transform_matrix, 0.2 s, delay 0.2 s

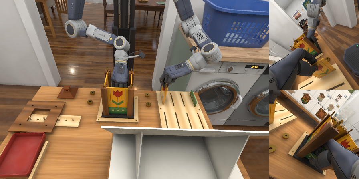R 393 20 38, 12 0 -99, 99 0 12, 15, tips 15 32 125, 24 61 125, 6 62 125, -10 40 66, -21 39 59. L 394 229 102, 1 -19 -98, -2 98 -19, 0, tips 15 -42 124, 24 -53 126, 7 -54 125, -10 -43 56, -22 -42 51. Base. Camera 973 46 577, -74 4 -67, 0 100 6
right matrix: 0.003 0.993 0.121 0.393 1.000 -0.002 -0.005 0.020 -0.004 0.121 -0.993 0.038; gripper: 0.015; thumb: 0.015 0.032 0.125; index: 0.024 0.061 0.125; middle: 0.006 0.062 0.125; ring: -0.010 0.040 0.066; little: -0.021 0.039 0.059
left matrix: -1.000 -0.024 0.007 0.394 -0.025 0.982 -0.189 0.229 -0.003 -0.189 -0.982 0.102; gripper: 0.000; thumb: 0.015 -0.042 0.124; index: 0.024 -0.053 0.126; middle: 0.007 -0.054 0.125; ring: -0.010 -0.043 0.056; little: -0.022 -0.042 0.051
base: 0.000 0.000 0.000

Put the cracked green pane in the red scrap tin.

right matrix: 0.003 0.993 0.120 0.393 1.000 -0.003 -0.004 0.020 -0.004 0.120 -0.993 0.038; gripper: 0.006; thumb: 0.015 0.037 0.125; index: 0.024 0.057 0.125; middle: 0.006 0.057 0.125; ring: -0.010 0.040 0.067
left matrix: -1.000 -0.023 0.007 0.394 -0.024 0.982 -0.189 0.229 -0.002 -0.189 -0.982 0.102; thumb: 0.023 -0.088 0.092; index: 0.017 -0.026 0.110; middle: 0.003 -0.028 0.107; ring: -0.011 -0.042 0.056
